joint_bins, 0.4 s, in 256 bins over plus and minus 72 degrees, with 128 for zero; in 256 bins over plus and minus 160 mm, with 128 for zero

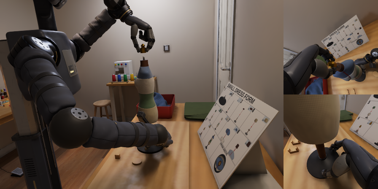R joints 45 48 -78 88 121 -33 -28, 457 -97 837, -37 53 -77, 76 64 8, 70, tips 16 4 125, 24 89 126, 6 90 125, -10 40 66, -22 39 59. L joints 128 10 -93 104 90 -84 90, 441 -75 1253, 0 0 -100, -100 9 0, 17, tips 15 -30 124, 24 -62 125, 6 -62 125, -10 -43 56, -22 -41 51. Torso joints 762. Base. Camera 394 -878 1270, 3 97 -25, 100 -5 -8

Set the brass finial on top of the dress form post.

127 127 128 127 128 128 127 186 127 128 129 128 128 128 128 128 128 128 128 128 128 128 128 127 128 128 128 127 128 128 5 128 128 128 128 128 128 128 128 128 128 128 128 128 128 128 128 128 128 128
